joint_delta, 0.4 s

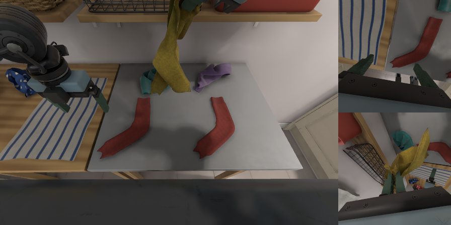R joints 139 32 -70 117 80 -84 -2, 480 -37 392, 64 37 -67, -75 12 -65, 7. L joints 141 56 -108 123 -78 84 -116, 420 249 152, 0 0 -100, 0 -100 0, 110. Torso joints 396. Base. Head 0 56. Camera 189 0 468, 56 0 -83, 0 -100 0

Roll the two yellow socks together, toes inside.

R500500500500500500500499 B500500500 E500499
